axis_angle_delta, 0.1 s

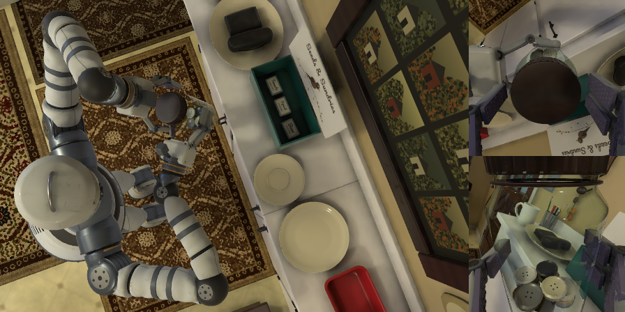R 396 117 113, 60 80 3, 71 -54 45, 89. L 348 124 195, 44 -14 -88, 50 86 11, 97. Camera 428 -145 1134, 3 10 -99, 94 -34 0

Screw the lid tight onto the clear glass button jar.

right position: 0.0 0.0 0.1; rotation: -0.74 0.26 0.62 0.1; gripper: 7.9
left position: 0.0 0.0 0.1; rotation: 0.77 -0.30 -0.56 0.5; gripper: 10.3
